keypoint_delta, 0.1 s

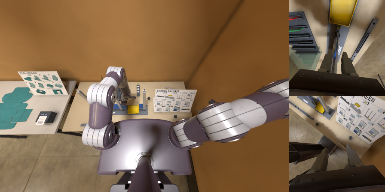R 382 668 196, -43 88 21, 66 14 74, 53. L -218 883 386, -33 94 1, 0 1 -100, 28. Base. Head 0 62. Camera 1833, 0 88 47, 100 0 0

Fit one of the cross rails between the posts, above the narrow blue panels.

R500521503496498503508508487 L502465483505502496505503496 E501500
